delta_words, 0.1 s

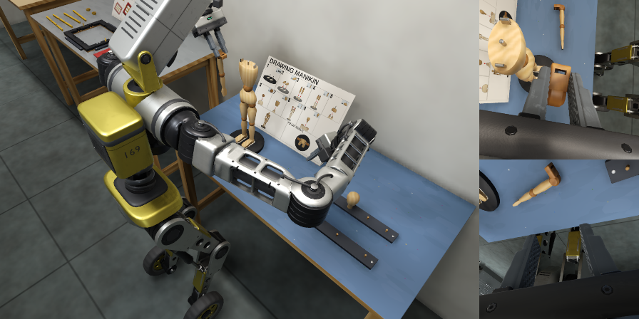R 223 765 709, -41 87 26, 38 43 -82, 45. L -72 550 1036, 39 82 -41, -79 8 -60, 21. Base. Camera 979, -1 72 70, 100 1 0

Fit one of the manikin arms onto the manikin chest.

R right 0 L right 23 up 1 away 50 tipnear 2 ccw 5 tipleft 2 close 21
